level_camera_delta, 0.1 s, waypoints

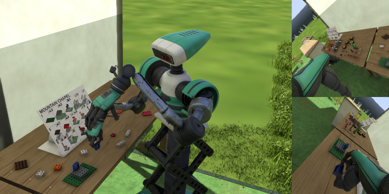R -250 940 1322, 1 100 0, -47 1 -88, 16, tips 18 25 107, 18 67 108, 6 45 62, -10 42 56, -22 42 51. L -151 559 945, 0 100 0, 86 0 50, 96, tips 15 12 123, 21 -106 124, 4 -106 125, -13 -107 122, -28 -104 102. Base. Camera 1798, 1 43 90, 100 -3 0

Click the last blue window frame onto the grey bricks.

R475500404499500501484t501515494i502485493m500499501r500499501l501499500 L500500500500500500500 B500500500
